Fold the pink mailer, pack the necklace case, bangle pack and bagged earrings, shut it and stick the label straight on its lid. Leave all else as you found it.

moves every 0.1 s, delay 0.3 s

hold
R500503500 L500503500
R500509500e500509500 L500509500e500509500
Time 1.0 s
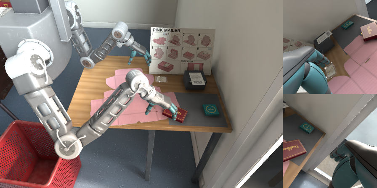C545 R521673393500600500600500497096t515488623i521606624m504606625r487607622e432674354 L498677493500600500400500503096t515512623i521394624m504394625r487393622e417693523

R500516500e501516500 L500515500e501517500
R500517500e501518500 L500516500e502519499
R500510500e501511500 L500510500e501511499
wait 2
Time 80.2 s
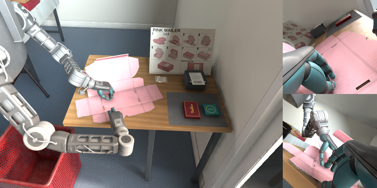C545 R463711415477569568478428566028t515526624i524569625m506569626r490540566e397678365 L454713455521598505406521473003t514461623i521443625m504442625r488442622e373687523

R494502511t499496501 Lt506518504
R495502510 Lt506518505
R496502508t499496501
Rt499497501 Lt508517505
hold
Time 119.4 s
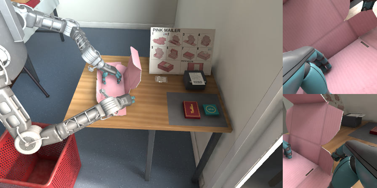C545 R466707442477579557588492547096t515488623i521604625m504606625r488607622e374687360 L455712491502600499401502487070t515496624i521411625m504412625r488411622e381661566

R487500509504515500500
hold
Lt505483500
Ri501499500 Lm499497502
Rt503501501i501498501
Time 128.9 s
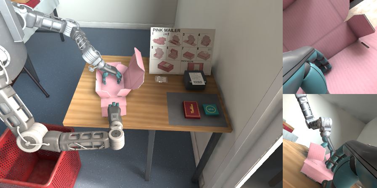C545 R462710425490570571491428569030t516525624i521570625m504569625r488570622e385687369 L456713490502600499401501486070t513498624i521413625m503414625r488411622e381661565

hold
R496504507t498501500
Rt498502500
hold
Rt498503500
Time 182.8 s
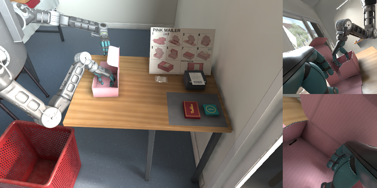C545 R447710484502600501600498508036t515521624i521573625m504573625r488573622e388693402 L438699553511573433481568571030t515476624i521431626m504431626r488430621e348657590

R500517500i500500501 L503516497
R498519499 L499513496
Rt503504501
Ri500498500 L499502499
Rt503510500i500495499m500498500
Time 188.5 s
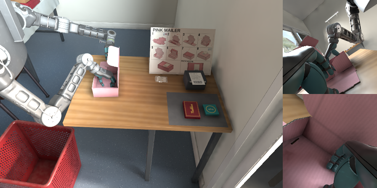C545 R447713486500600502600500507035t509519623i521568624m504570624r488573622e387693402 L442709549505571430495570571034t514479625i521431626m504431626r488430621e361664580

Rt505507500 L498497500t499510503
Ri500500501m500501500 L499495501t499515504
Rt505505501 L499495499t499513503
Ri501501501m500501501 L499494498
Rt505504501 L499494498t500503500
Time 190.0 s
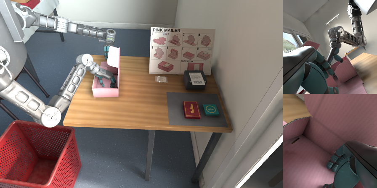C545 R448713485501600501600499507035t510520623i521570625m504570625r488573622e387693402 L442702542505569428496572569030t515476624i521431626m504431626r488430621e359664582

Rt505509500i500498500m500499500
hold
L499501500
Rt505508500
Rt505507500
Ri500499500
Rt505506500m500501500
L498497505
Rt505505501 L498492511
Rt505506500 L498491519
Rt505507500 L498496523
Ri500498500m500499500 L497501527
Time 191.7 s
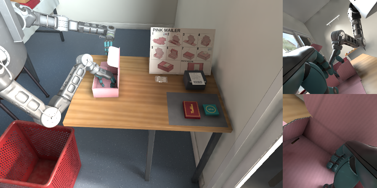C545 R448713485501600502600499507034t510520623i521570625m504570625r488573622e387693402 L441700556505569428495572569030t515476624i521431626m504431626r488430621e361661582

Rt505506501i500499500m500501500 L499501500
Rt505505501 L500507496e503499499
L501514492
L502518490
L502520489500501500500
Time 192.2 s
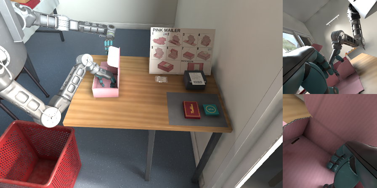C545 R448713485501600502600499507035t510520623i521570625m504570625r488573622e387693402 L441700557505570428496572569030t515476624i521431626m504431626r488430621e362661582

L501515492
hold
hold
hold
hold
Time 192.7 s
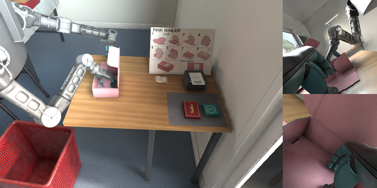C545 R448713485501600502600499507035t510520623i521570625m504571625r488573622e387693403 L443708552504569428496572569030t515476624i521431626m504431626r488430621e365663578

L499503500
L498505500
L498506498500500501500
L498504497
L499503493
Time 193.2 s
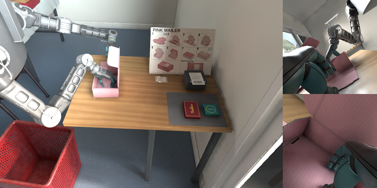C545 R448713485501600502600499507035t510520623i520570625m504571625r488573622e387693402 L443709552504570428496572569030t515476624i521431626m504431626r488430621e365663578

L498503490
L498502489t499503501
L498502488t499504501
L498503488
hold
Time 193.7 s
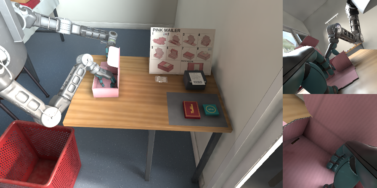C545 R448713485500600501600499507035t509520623i520569625m504571625r488573622e387693402 L443710550504570429496571570029t515474624i521431626m504431626r488430621e365664577

L497504490
L497504491
Ri501501500
Lt499497500
hold
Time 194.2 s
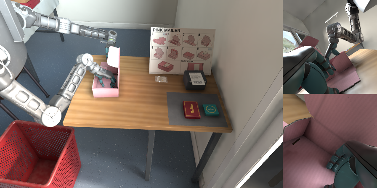C545 R448713485500600501600499507035t508520623i520569625m504571625r488573622e387693402 L443709549504571429495571571033t515479625i521431626m504431626r488430621e364664578

Lt499496500
Rt507506500i500499500 L498505491
L498504489t500495500
L498503486t500495499
L498503486t499493499
hold
Rt508507500 Lt500489499
Rm500499500 L498504488t500488498
Lt500486498
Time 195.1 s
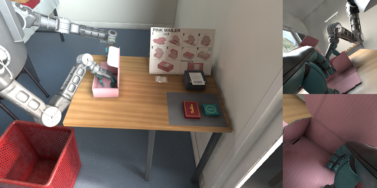C545 R448713485501600501600499507035t508520623i521569624m504571624r488573622e387693402 L443708548504571430495570571036t515482625i521431626m504431626r488430621e363664579

Lt500485498
Rt508508500 Lt500483498
Lt500482497
Lt500481497
L499505488t501480497
L499506487t501479496
Lt501479496
Lt501479495
L498504486t501478495
L498503486
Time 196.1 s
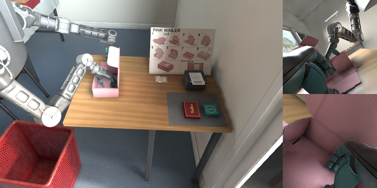C545 R448713485501600501600499507034t507520622i521569624m504570624r488573622e387693402 L443709548504572430495570571034t515480625i521431626m504431626r488430621e363664579

L499501485t502477495
L499500485t502477494
Rt509506501 L498499487t504476494
L498498489
Ri500501501m500501501 L498498488t506477494
Rt510503502 L498497487
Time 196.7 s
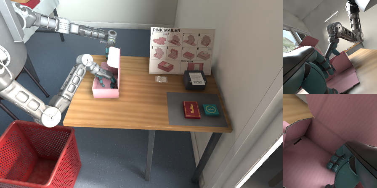C545 R448713485501600501600499507033t506521622i521568624m504570624r488573622e387693402 L444708547504571430495570571033t512478625i521431626m504431626r488430621e362664579

L497497486
Rt510501502i501503501 L497498485t506480495
Rm500502501 L497499483
Rt510500502 L497499482
Ri500504501 L496499480t506483496
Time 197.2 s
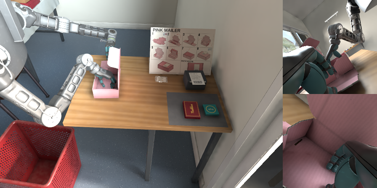C545 R448713485501600501600498507031t505523622i520567625m504570625r488573622e387693402 L444705547505571430495570571028t513474624i521431626m504431626r488430621e361664580

L496500479
Rt511500502 L495504480t505491498
Lt504503503
Lt502514506
L498500500t497517505
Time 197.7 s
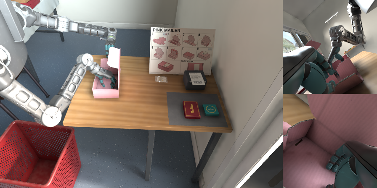C545 R448713485501600501600499507031t504522623i521568625m504570625r488573622e387693402 L445701543505571429496571571007t517453617i521431626m504431626r488430621e360664581

Rm500501500 Lt496515503
Lt496511502
L498499502t498505500
L498494508
L498491515
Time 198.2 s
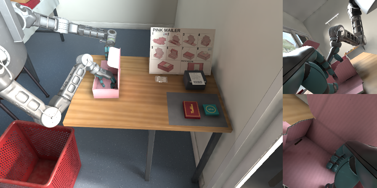C545 R448713485501600501600498507032t506523623i521569625m504571625r488573622e387693402 L444702541504570428496572570026t517472624i521431626m504431626r488430621e360664580

L497494522
L497498526
L497502529
L497503526500501500500
L498502515
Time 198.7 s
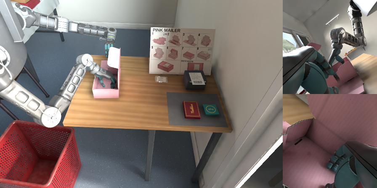C545 R448713485501600501600498507032t506523623i521569625m504571625r488573622e387693402 L443700546504570428496572569030t516475624i521431626m504431626r488430621e360663581

L498501505
hold
hold
L500510495
L501519490e506504493
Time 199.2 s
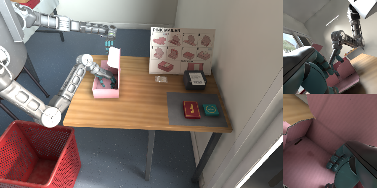C545 R448713485501600501600498507032t506523623i521569625m504571625r488573622e387693402 L443700556503569428496572569030t516475624i521431626m504431626r488430621e364661580

L501522486e507505492
L501518487
L500512486
L499506484
L498503484
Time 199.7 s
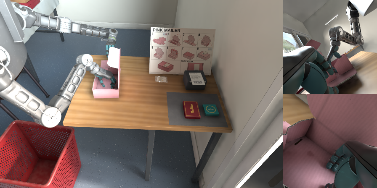C545 R448713485501600501600499507032t506523623i521569625m504571625r488573622e387693402 L444707552503569428496572569030t516475624i521431626m504431626r488430621e366663578

L498503486
L498502491
hold
hold
hold
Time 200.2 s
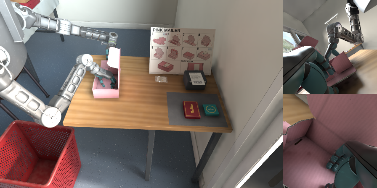C545 R448713485501600501600498507032t506523623i521569625m504572625r488573622e387693402 L444710544503570428496572569030t516475624i521431626m504431626r488430621e365666577

L497501501t499495500i500506500m500506500r500504500
L497501502
L498501502i500506500m500506500r500504500
L498501502t500496500i500506500m500506500r500504500
L498501502t500496500i500506500m500506500r500504500
L498501503t500496500i500506500m500506500r500504500
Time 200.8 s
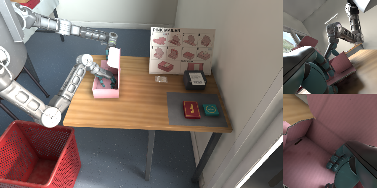C545 R448713485501600501600498507032t506523623i521569625m504572625r488573622e387693402 L444710544503570428496572569021t515472624i521436626m504436626r488434621e364666577

L498501502t500496500i500507499m500506499r500504500
L498501502t500496500i500506500m500506500r500504500
L498502502t500495500i500506500m500506500r500504500
L498501502500500499500t500495500r500504500
Lt501495499i500504499m500502499r500510500
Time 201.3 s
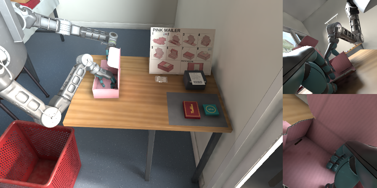C545 R448713485501600501600498507032t506523623i521569625m504572625r488573622e387693402 L444710545503570428496572569007t515467624i521445625m504445625r488440621e365666577

L498501501t502484494i499509496m500504497r500510500
L498501501t503475489i499515493m501507495
Lt503473488i499517492m501509495r501504498
Lt503473488i498518492m501510495r501505497
hold
